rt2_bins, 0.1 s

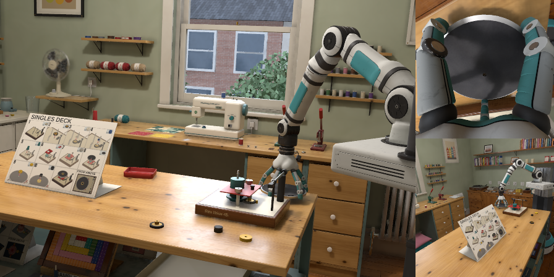R 599 -115 28, 0 0 -100, -72 69 1, 158, tips 0 -95 143, 91 -30 143, 57 77 143, -56 77 143, -91 -30 143. Base. Camera -570 1277 538, 75 -63 -17, -64 -77 5

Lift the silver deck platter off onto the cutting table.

0 128 128 126 128 128 128 0 128 128 128 128 128 128 128 128 128 128 128 128 128 128 128 128 128 128
